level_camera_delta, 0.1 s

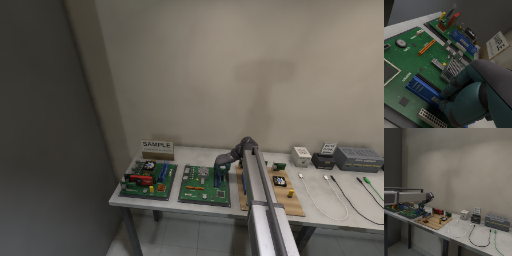R 155 740 735, -8 100 -1, -99 -8 12, 0, tips 15 43 120, 24 54 121, 6 54 122, -8 29 64, -16 31 56. Base. Camera 782, 0 52 85, 100 0 0

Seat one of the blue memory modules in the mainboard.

R498499500t500501500i500501500m500501500r500500501l500500501 B500500500
